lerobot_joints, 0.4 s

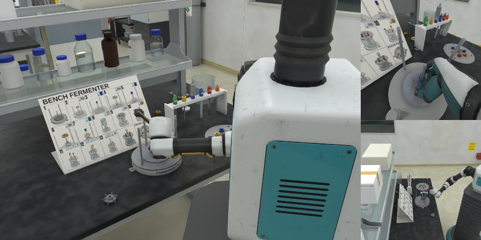R joints -9 40 94 -6 -79 129, 374 -582 64, 46 -17 -87, -34 -94 0, 8, tips 18 30 106, 18 62 108, 7 45 63, -10 43 56, -22 42 50. Torso joints 448. Base. Camera 65 394 710, 18 -87 -46, -98 -18 -4
{"j1.pos": -8.5, "j2.pos": 40.2, "j3.pos": 94.0, "j4.pos": -6.3, "j5.pos": -78.9, "j6.pos": 129.4, "grip.pos": 8, "thumb_x.pos": 17.5, "thumb_y.pos": 30.4, "thumb_z.pos": 106.0, "index_x.pos": 18.1, "index_y.pos": 62.3, "index_z.pos": 108.0, "middle_x.pos": 6.5, "middle_y.pos": 44.7, "middle_z.pos": 62.8, "ring_x.pos": -9.9, "ring_y.pos": 43.2, "ring_z.pos": 55.7, "little_x.pos": -21.7, "little_y.pos": 41.8, "little_z.pos": 50.5, "t1.pos": 448.1, "forward.pos": 0.0, "left.pos": 0.0, "turn_left.pos": 0.0}

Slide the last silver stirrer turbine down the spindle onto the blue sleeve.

{"j1.pos": -8.5, "j2.pos": 40.2, "j3.pos": 94.0, "j4.pos": -6.4, "j5.pos": -78.9, "j6.pos": 129.4, "grip.pos": 15, "thumb_x.pos": 17.5, "thumb_y.pos": 26.4, "thumb_z.pos": 106.0, "index_x.pos": 17.0, "index_y.pos": 67.4, "index_z.pos": 108.0, "middle_x.pos": 6.5, "middle_y.pos": 43.7, "middle_z.pos": 71.7, "ring_x.pos": -9.8, "ring_y.pos": 40.6, "ring_z.pos": 61.4, "little_x.pos": -20.9, "little_y.pos": 38.6, "little_z.pos": 56.0, "t1.pos": 448.1, "forward.pos": 0.1, "left.pos": 0.1, "turn_left.pos": 0.0}
